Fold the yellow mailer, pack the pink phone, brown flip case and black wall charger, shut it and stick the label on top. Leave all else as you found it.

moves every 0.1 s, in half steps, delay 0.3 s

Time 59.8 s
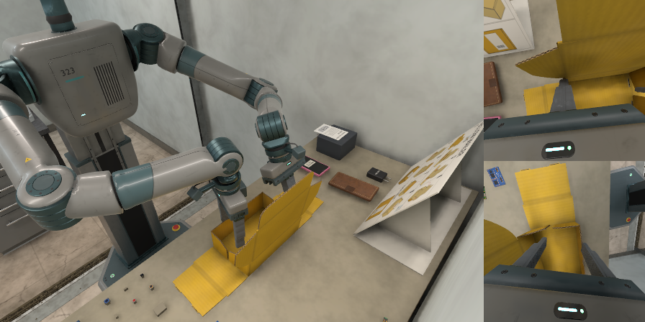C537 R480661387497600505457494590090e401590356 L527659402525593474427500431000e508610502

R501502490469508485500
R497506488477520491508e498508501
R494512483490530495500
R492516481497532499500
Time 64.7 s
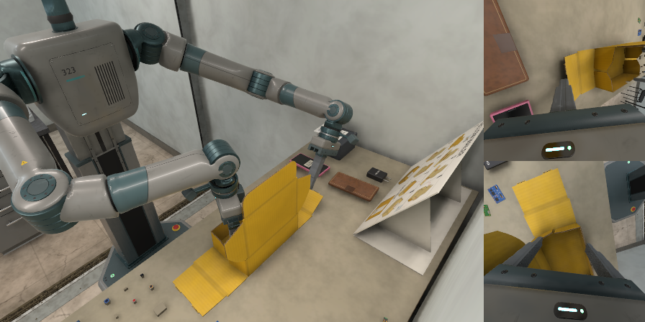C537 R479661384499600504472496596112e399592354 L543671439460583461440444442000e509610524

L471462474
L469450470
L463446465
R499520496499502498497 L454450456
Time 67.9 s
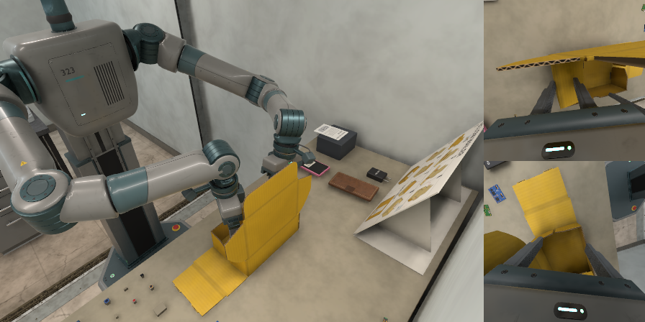C537 R479661384499600504473496596110e399591354 L512662410486598487429481432046e509608503

L500562500505500497492
L498556501499500503490
L497538499498500501496
L494524499498500501490
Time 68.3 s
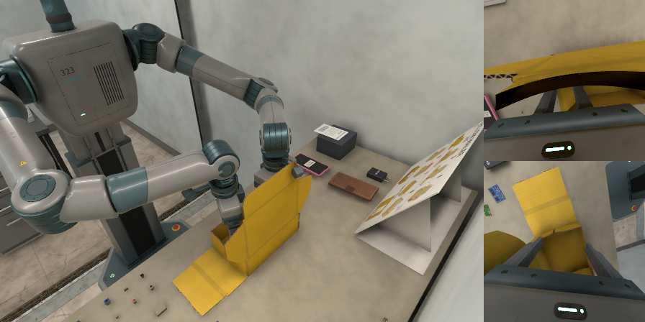C537 R479661384499600504473496596110e399591354 L514668411501600501428501431035e507607495

L501508502498500501491
L498500501499502503486
L502496503
L503492505500502500490
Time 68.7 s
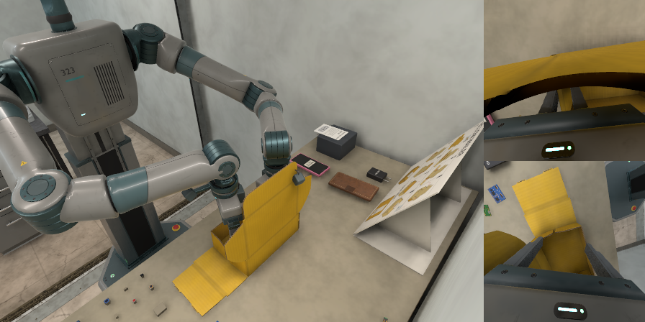C537 R479661384499600504473496596110e399591354 L514673412501600500428501431025e506610495

L502492503500500500491
L502492503500500500492
L500494500500500500493
L497494499500500500495
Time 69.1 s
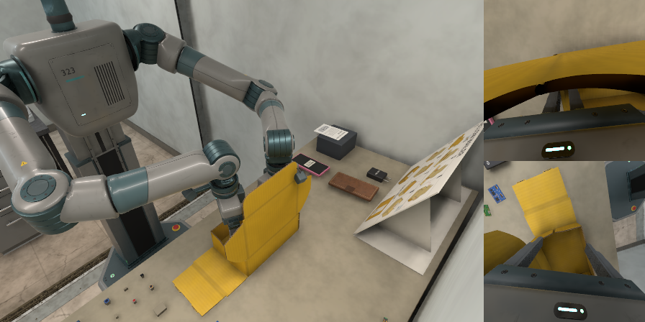C537 R479661384499600504473496596110e399591354 L515673413500600500427500431016e507610497

L496494498
hold
hold
hold
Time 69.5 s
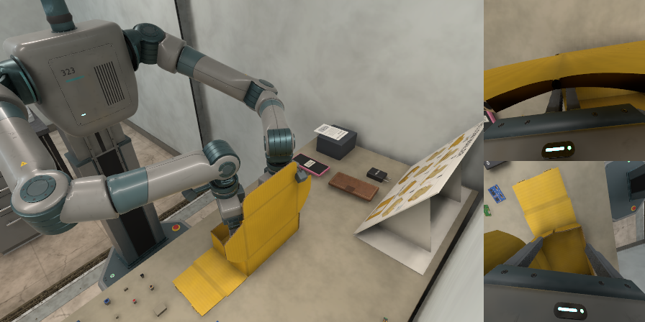C537 R479661384499600504473496596110e399591354 L516673413500600500428501431009e507609497

hold
R507480510498500497500 L495494496
R519446526497502492494
R537424557500508474500
R548422585502516456463 L497494499
R562446605504520440500
R572472613507524434460
R581492610507524431463
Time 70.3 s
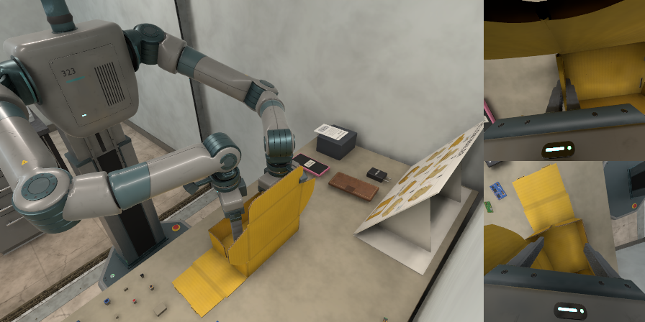C537 R482655387503600503474497596104e400589355 L516673413500600500428500431009e507609497

R585506602507524431464 L499500498
R583512591507524431500
R575516582507522431500
R560524563505520442500
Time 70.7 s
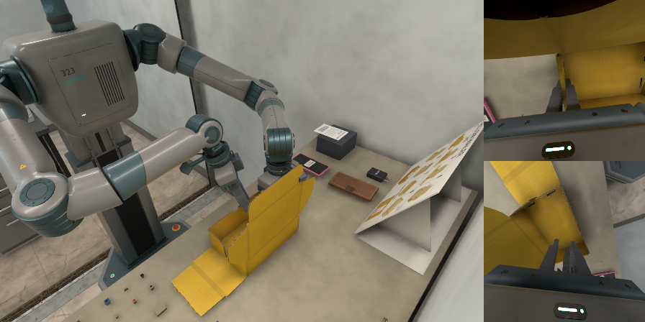C537 R493649403535593503486502599030e398594355 L515672413500600500428500431009e507609497

R547532546504514455500
R529534526503508472500
R514534510 L497500499
R501530502 L496508501
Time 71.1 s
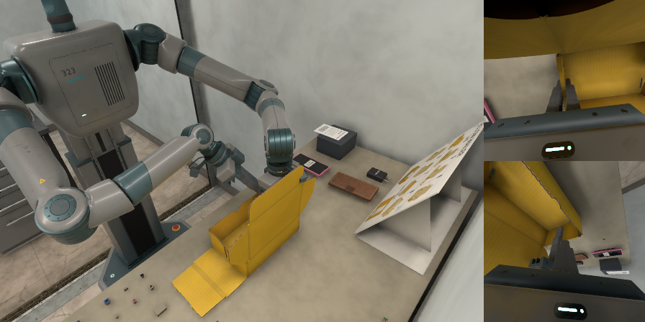C537 R505652416566575499499502600000e397609362 L516672413500600500428500431009e507609497

R496530498 L494516502
R493532497 L495518503
R491540494 L495524503
R490548492 L495526503
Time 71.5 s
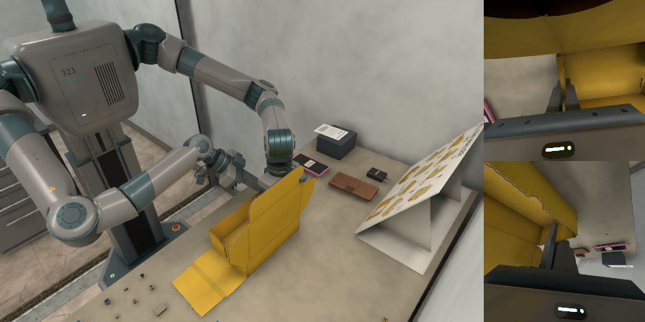C537 R509656420574567498503500600000e395618366 L516673413500600500428500431009e507610497

R489556490 L495528503
hold
R492556491
hold
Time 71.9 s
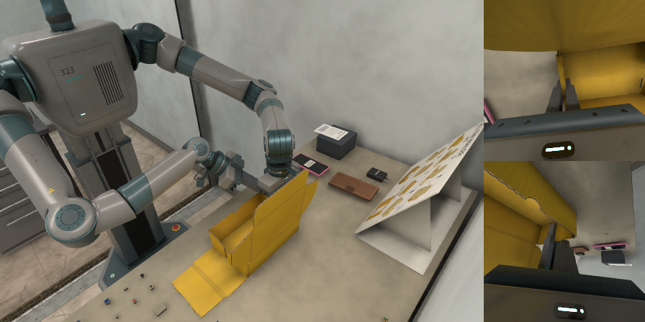C537 R510657420577564498502500600000e394620367 L516673413500600500428500431009e507610496

R492556491
hold
hold
R489524490 L497526502
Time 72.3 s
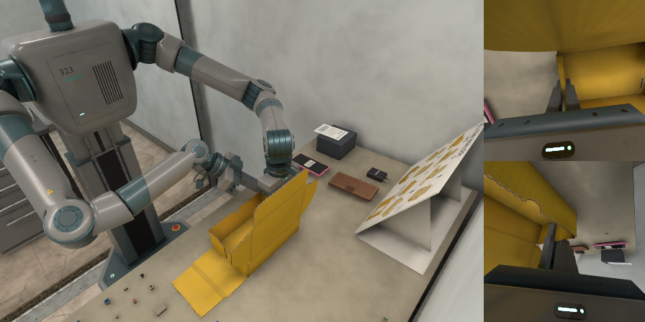C537 R510657420579562499502500600000e392621367 L516673413501600500428501431009e506610496

R487496492
R491488494 L498526501
R501488497
R508496502
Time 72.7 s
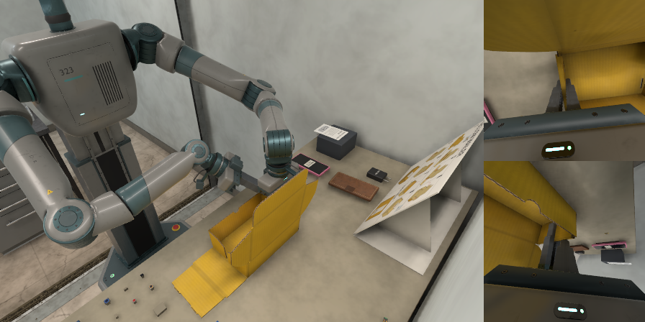C537 R510657421579562499502500600000e392621367 L516673413501600500428501431009e506610496

R507508503e510492505
R502520499 L497518502
R499524498 L495514503e501500502
R496530498 L495516503
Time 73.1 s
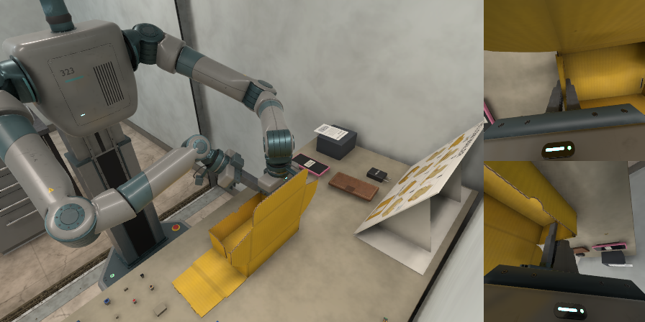C537 R509656420575566498503500600000e394619367 L516673413501600500428500431009e507610497

R492538495 L495522503
R491546494 L495524503
R490554492 L495526503
R491554489
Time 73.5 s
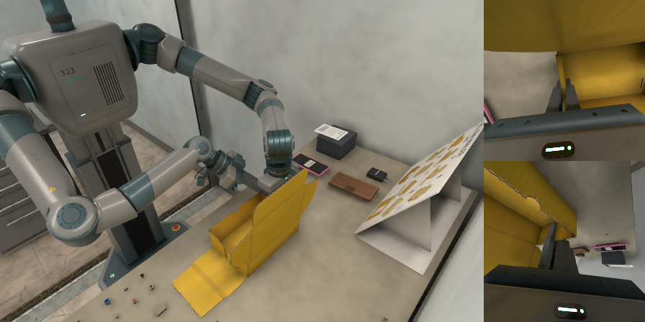C537 R510657420576565498502500600000e395619367 L516673413501600500428500431009e507609497

hold
hold
hold
R485520484 L497516502
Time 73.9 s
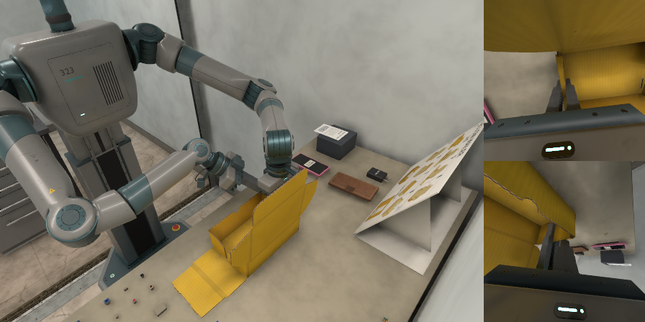C537 R510658421577563499502500600000e393621367 L516673413501600500428501431009e507609496

R481492481 L498506501
R482484483 L498504501
R487484484
R492494491e509482496
